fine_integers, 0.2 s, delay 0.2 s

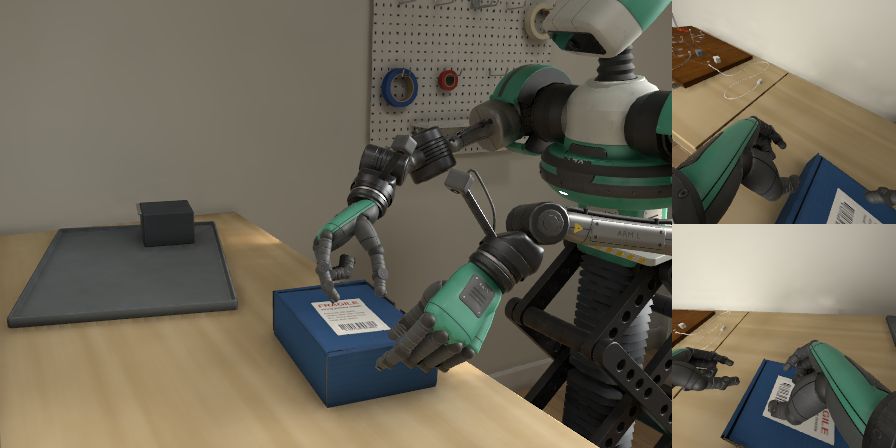R 693 145 121, 7 64 -77, 99 -11 0, 32, tips 14 15 125, 14 81 125, 7 43 75, -10 40 66, -21 39 59. L 716 265 95, 40 -60 -69, -71 -68 18, 28, tips 15 -17 124, 15 -76 125, 7 -44 74, -10 -40 66, -22 -39 60. Base. Camera 1112 844 430, -47 -85 -26, -88 48 1
69268,14531,12109,-19287,-17245,-6973,3216,1434,1498,12460,1397,8085,12494,656,4344,7458,-964,4043,6578,-2091,3888,5924,71559,26524,9458,23684,-9081,8844,2826,1487,-1659,12421,1501,-7603,12534,652,-4367,7391,-998,-4001,6592,-2153,-3865,5990,0,0,0

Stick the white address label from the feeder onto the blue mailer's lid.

66419,7728,16765,-19270,-17248,-6942,2754,1486,1759,12406,1458,7695,12499,654,4339,7461,-968,4046,6596,-2144,3888,5835,68749,33205,13908,23684,-9091,8821,2781,1489,-1672,12424,1502,-7546,12531,649,-4370,7398,-1009,-4027,6533,-2130,-3863,6003,-13,-2,3
